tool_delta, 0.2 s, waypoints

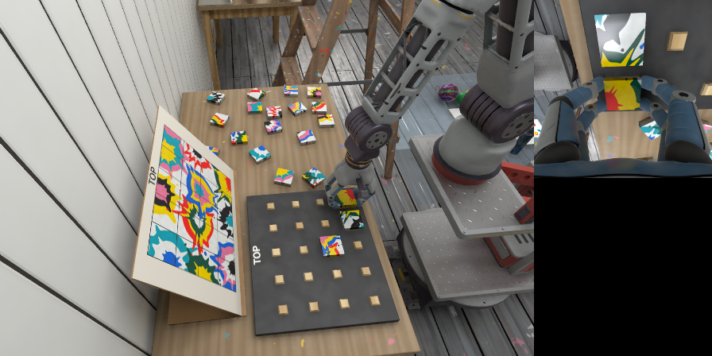R 206 714 502, -1 100 -1, -100 -1 -9, 45, tips 19 -31 146, 18 30 146, -18 31 146, -18 -31 146. Camera 746, -1 78 63, 100 1 0

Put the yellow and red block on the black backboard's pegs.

R500500501500500500485t500505499i500493499m500493499r500507499
